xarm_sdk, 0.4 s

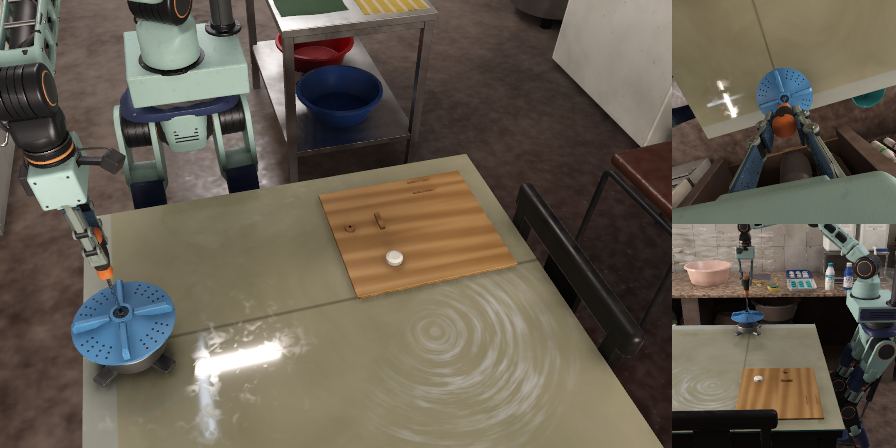R 632 -163 289, 2 7 -100, 100 -3 2, 31. Base. Camera 1370 12 1009, -68 20 -71, 26 96 2
arm.set_servo_cartesian([631.7, -162.8, 288.9, 179.0, -4.0, 88.3])
arm.set_gripper_position(191)
base.move(0.0, 0.0, 0.0)

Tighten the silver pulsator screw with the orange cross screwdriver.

arm.set_servo_cartesian([634.3, -162.4, 283.9, 179.7, -3.8, 37.1])
arm.set_gripper_position(0)
base.move(0.0, -0.1, 0.0)
